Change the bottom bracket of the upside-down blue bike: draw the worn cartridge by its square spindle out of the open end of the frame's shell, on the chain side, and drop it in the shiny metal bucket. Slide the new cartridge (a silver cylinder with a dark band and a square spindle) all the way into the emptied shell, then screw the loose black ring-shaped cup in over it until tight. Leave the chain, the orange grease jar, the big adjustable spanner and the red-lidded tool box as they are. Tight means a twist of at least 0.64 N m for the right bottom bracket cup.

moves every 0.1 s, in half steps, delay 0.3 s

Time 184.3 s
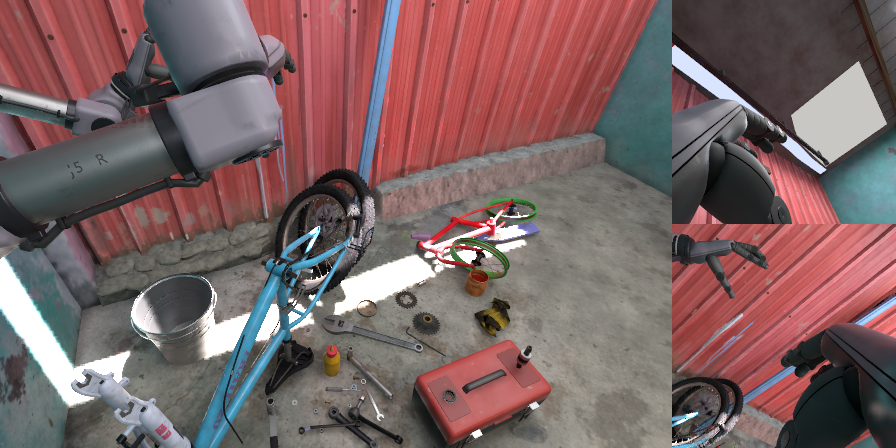C539 R479556378514589542481460590096t515488623i526605624m505606625r484606622l460602603e419540292 L429557459589502546499600498096t515512623i526395624m505394625r484394622l460398603e332540396

B543467557
B547465563
B550463566
B554461570
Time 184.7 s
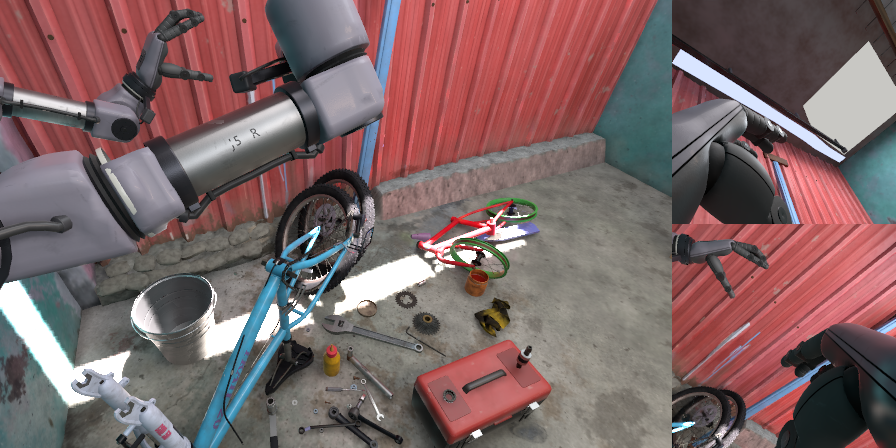C539 R495556392507589544467460586096t515488623i526605624m505606625r484606622l460602603e449540297 L433557464581502559499600498096t515512623i526395624m505394625r484394622l460398603e347540387

B556460573
B557459574
B558459576
B557459574
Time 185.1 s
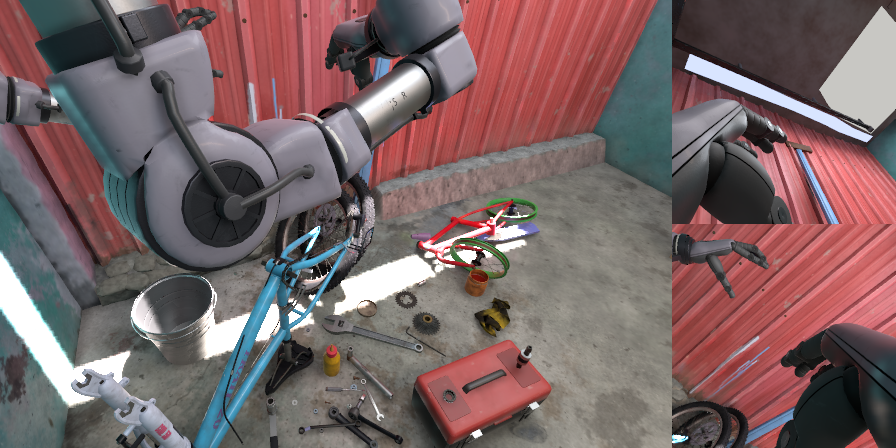C539 R512555415498589545450461577096t515488623i526605624m505606625r484606622l460602603e487540312 L437557471567502574500600498096t515512623i526395624m505394625r484394622l460398603e369540378

B558458576
B556460573
B555460573
B552462569
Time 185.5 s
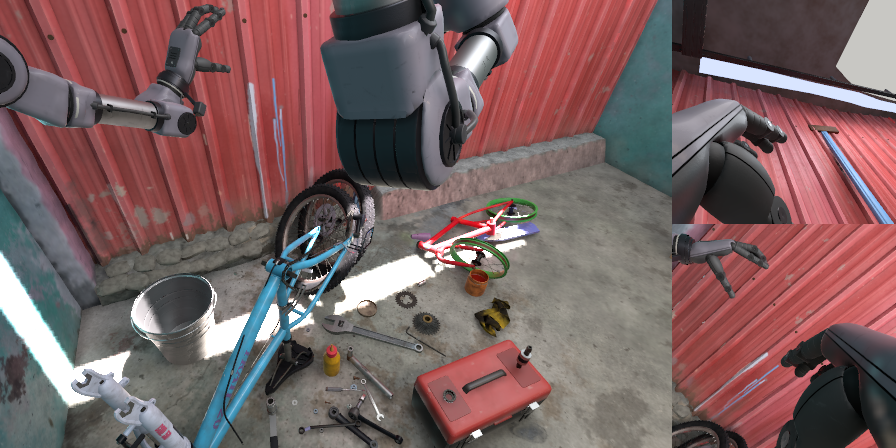C539 R526555443488589543433461563096t515488623i526605624m505606625r484606622l460602603e525540337 L439557481548502588501600498096t515512623i526395624m505394625r484394622l460398603e394540375

B549464565
B546466560
R498500499 B543468557
B538472550
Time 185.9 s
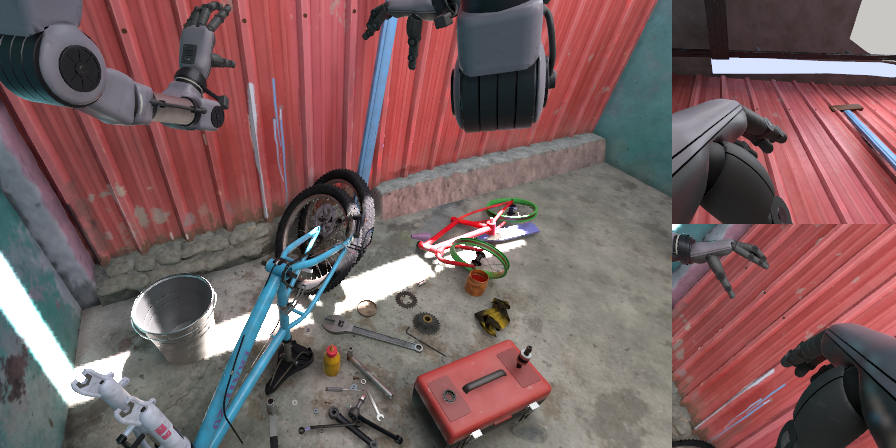C539 R532555471479590539421461548096t515488623i526605624m505606625r484606622l460602603e553540367 L439557489528502596501600498096t515512623i526395624m505394625r484394622l460398603e418540376

B533475545
B528478539
B523481532
B518485524
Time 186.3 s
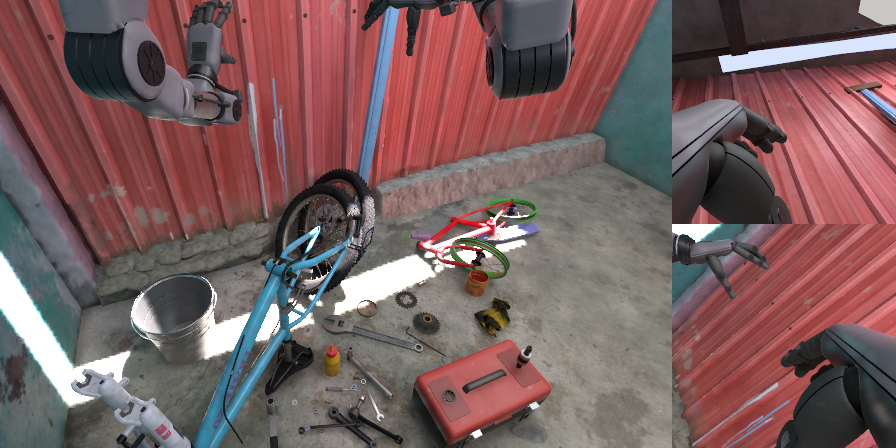C539 R532555492473589535415460534096t515488623i526605624m505606625r484606622l460602603e570540394 L437557496512502599501600498096t515512623i526395624m505394625r484394622l460398603e435540381

B513490516
B507495509
B501497505
B498494506
